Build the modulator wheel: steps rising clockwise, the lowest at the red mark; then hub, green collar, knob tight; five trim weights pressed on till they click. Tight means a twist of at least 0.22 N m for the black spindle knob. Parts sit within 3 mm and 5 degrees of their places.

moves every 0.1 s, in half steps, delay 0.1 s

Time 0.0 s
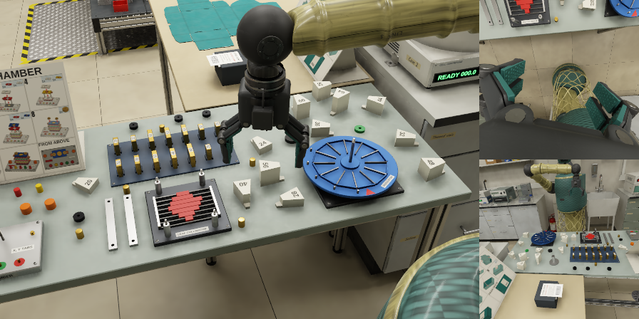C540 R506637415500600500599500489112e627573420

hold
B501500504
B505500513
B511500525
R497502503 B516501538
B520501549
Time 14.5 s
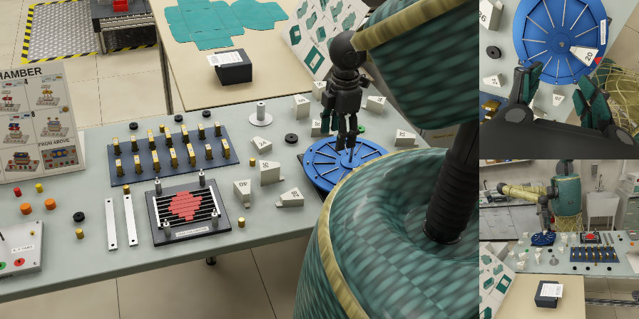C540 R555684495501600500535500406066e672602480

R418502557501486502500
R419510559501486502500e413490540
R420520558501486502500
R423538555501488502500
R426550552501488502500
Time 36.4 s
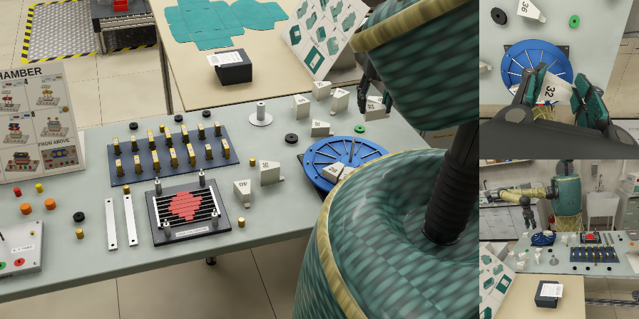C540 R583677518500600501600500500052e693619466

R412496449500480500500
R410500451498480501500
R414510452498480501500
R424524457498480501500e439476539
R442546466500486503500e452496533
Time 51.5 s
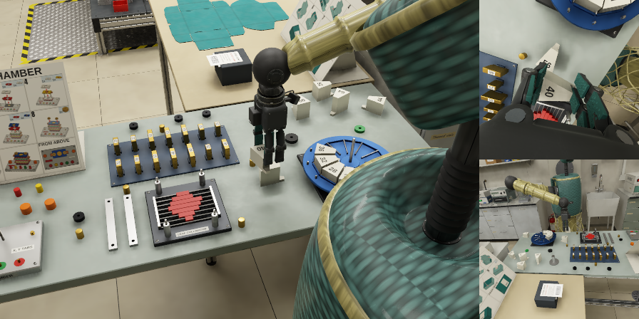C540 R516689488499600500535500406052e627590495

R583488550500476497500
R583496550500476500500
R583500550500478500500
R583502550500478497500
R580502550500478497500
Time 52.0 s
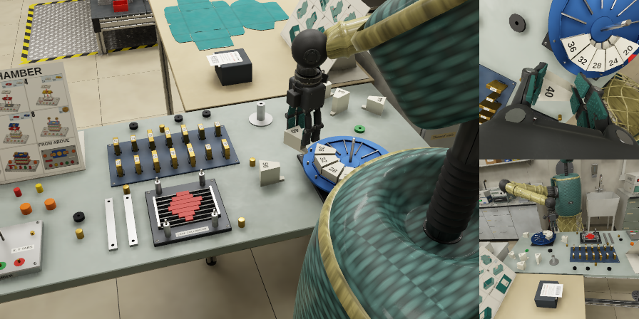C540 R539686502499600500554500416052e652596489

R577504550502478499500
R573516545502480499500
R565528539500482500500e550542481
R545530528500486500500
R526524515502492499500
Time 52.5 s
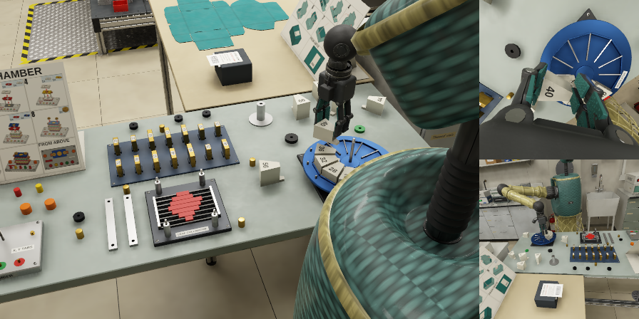C540 R558691515499600499569500428052e670606482

R509510508
hold
hold
hold
hold
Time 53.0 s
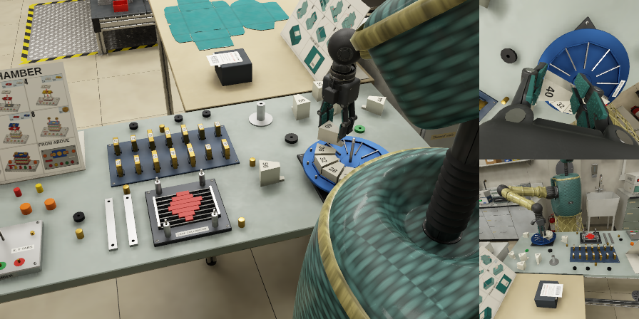C540 R561693517500600500571500429052e672608481

hold
R500504497
R502512496
R502536496
R502554499
R500546500
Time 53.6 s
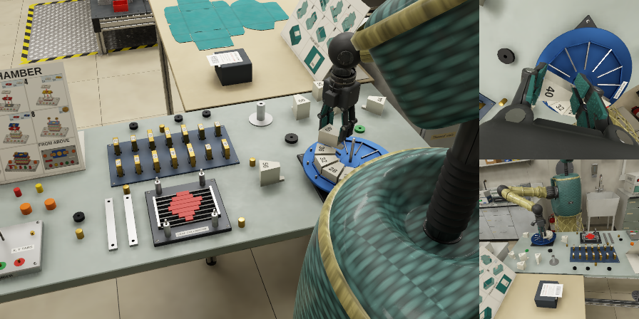C540 R561697516500600500571500429052e672609481

R499524498501498502500
R500510497
R500506497500500500500
hold
hold
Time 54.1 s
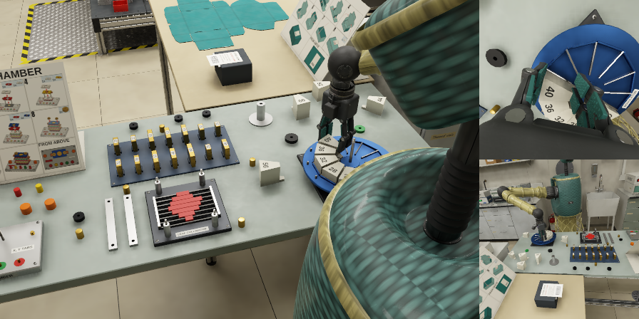C540 R561704516500600500571501430052e671611482

R499502498500500500511
hold
hold
hold
R500492500
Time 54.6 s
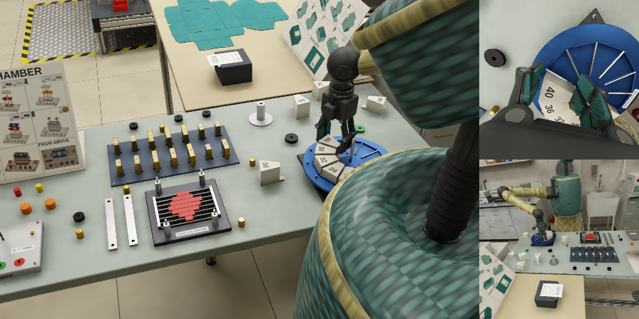C540 R561705516500600500571500430063e671611483

R500484500
R499472498
R499464498
R502466506500508500503
R509480513500520500500
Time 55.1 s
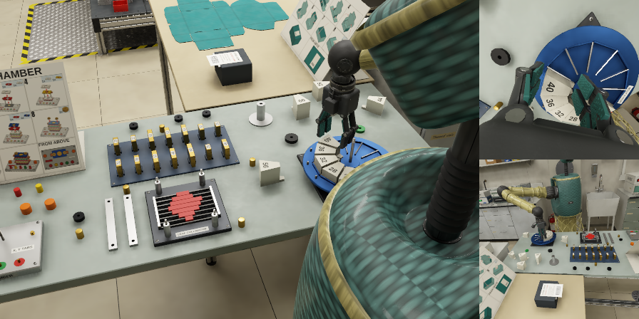C540 R561699516500600500571500430063e672609482

R519492528500538500500
R532498544500560500500
R538500554500576500500e518512490
R542500559502584499500e516512491
R545500562502586499500
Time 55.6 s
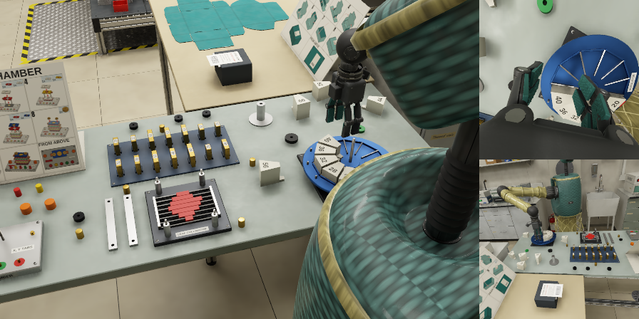C540 R568697525499600500534500406066e676610479

R545498562502586499500
R544498560500586500500
R545500562500586500500
R546500563500588497500
R545498562500586497500
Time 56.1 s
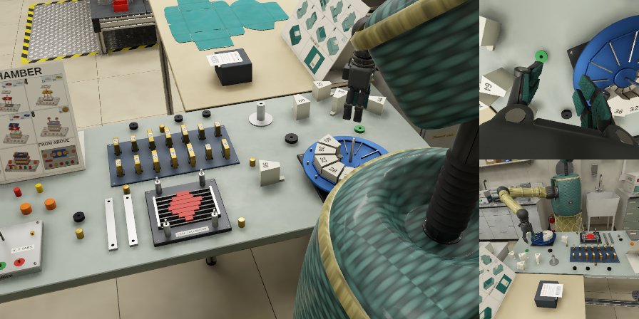C540 R580697543499600500453499412066e678612478

R542498561502586499500
R544500560502586499500e497502503
R545500562502586499500e494504505
R545502562502586499500e491502508
R542510559502582499500
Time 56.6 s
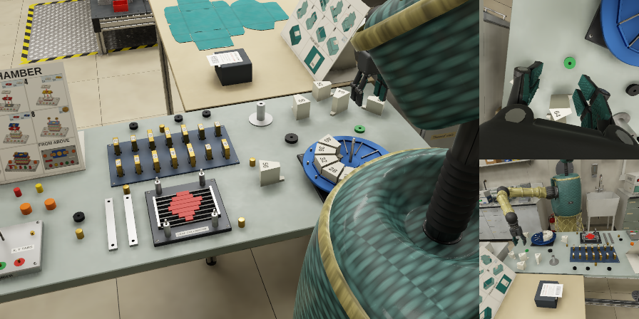C540 R593697560499600499403499476066e677612478

R537526553503576497500
R529532541500560497500
R519526526502536499500
R509516513502520499500
R503508503502508499500
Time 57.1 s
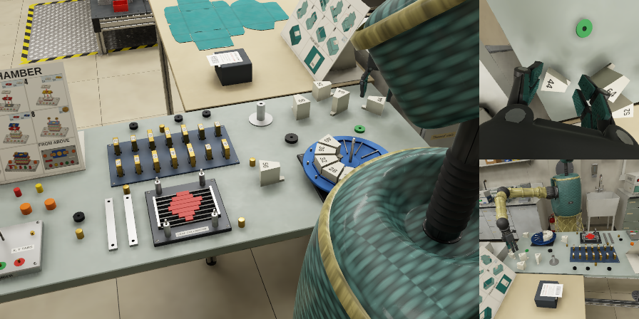C540 R603703574500600499407500537066e673612482

hold
R499498498
hold
hold
hold
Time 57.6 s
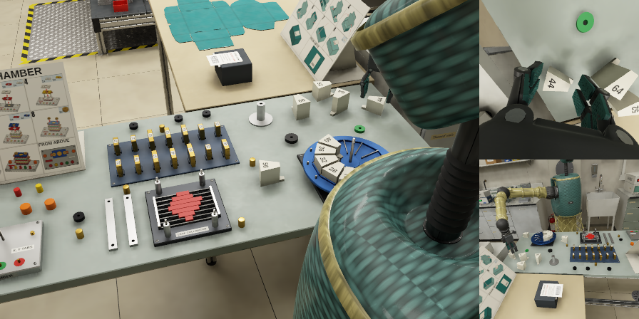C540 R603704574500600500409500541066e673613482

R499512498
R497526500
R498534501
R500534500
R499524498
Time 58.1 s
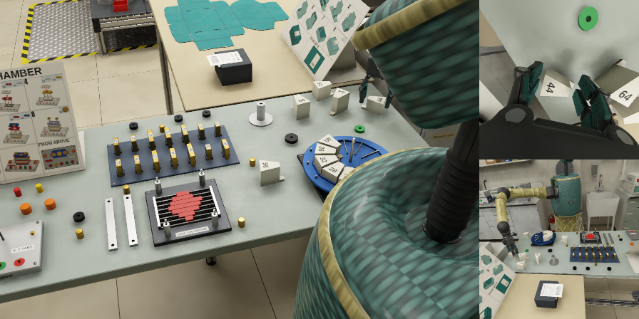C540 R603710575500600500409500541066e672614483

R499508498
R499500498
R499498498500500500476
hold
hold
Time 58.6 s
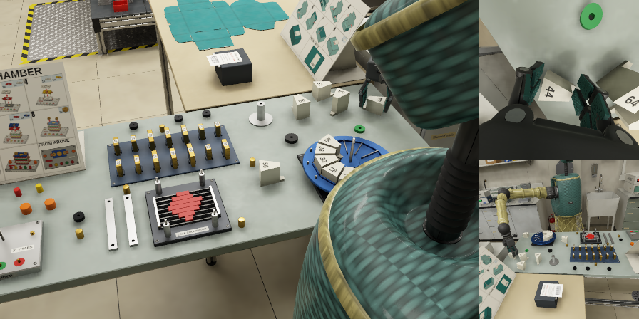C540 R603713575500600500409500541054e671615484

hold
R499500498
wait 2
R499490498
R499476498
R496454495500494500500
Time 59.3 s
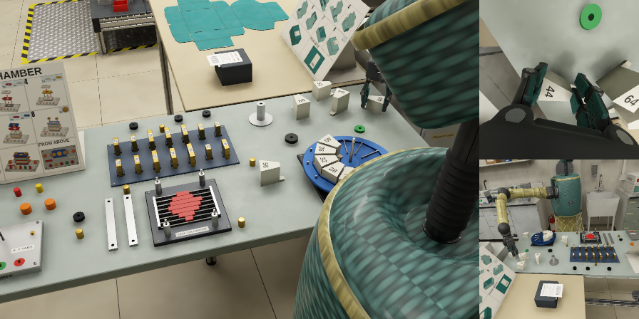C540 R603711574500600500409500541052e671615484

R491436487500486500500
R482428470500468500500
R471428454500450500500
R462442440500432500500
R456462430497420500500
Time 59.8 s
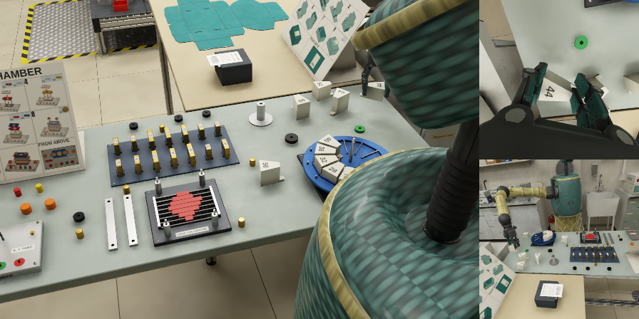C540 R598694567500600501401500511052e676611479

R456482427497416500500
R455494426498414501500
R453498424498414501500e512510492
R453498424498414501500e509510495
R453500424498414501500e507508496
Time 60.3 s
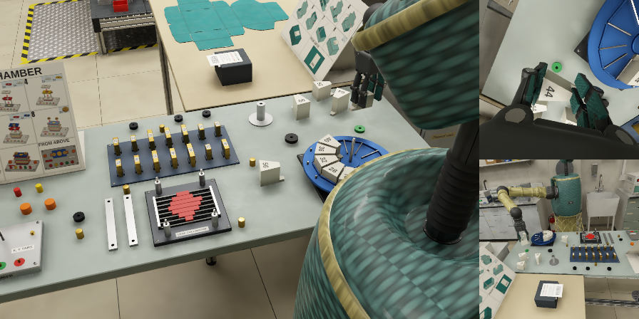C540 R585691545500600501429500430052e681612475

R455498426498414501500
R455498426497414500500
R455498426497414500500
R457500431498422501500
R463498442498434501500
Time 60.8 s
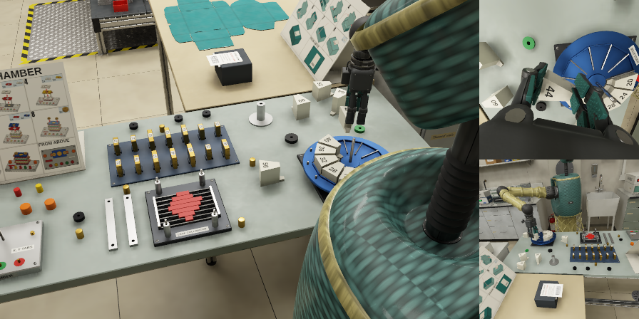C540 R574691527500600500495500400052e681611475

R476498460498454501500
R485500476498474501500
R492500488500488500500
R496498495500496500500
R499498498
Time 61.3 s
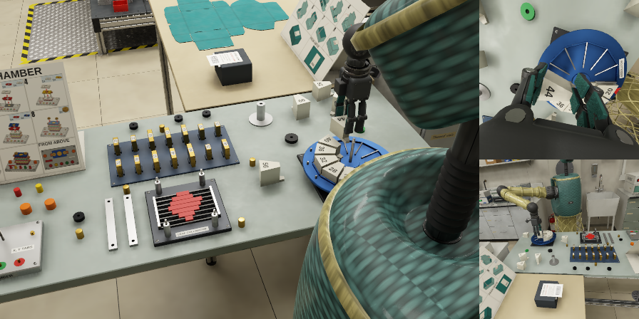C540 R570691519500600500526500403052e680610476

R499498498500500500500
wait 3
R500504497
R500510497
R502522499503500500500
R502532499
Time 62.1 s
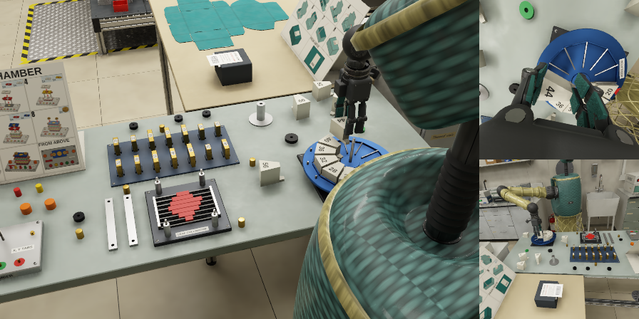C540 R570692519500600500526500403052e680610476

R500538497
R499536498
R500528500
R499520498
R499510498
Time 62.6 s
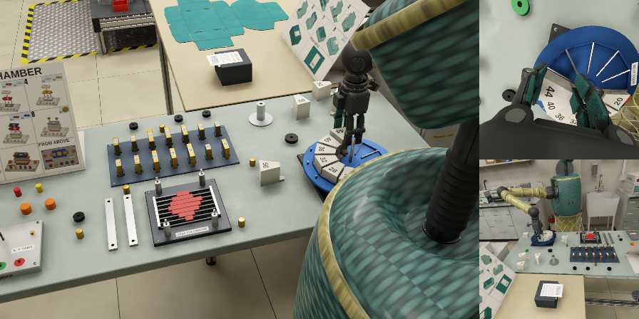C540 R570702519500600501526501403052e679612477

R499506498
hold
hold
R500502500499498498511
hold
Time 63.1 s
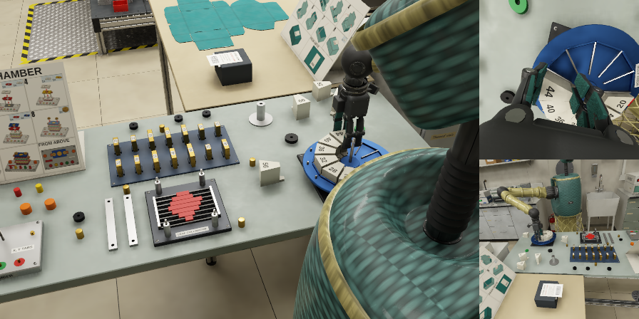C540 R570703519500600501526501403052e679613478

hold
hold
R499492498
R499484498
R499470498
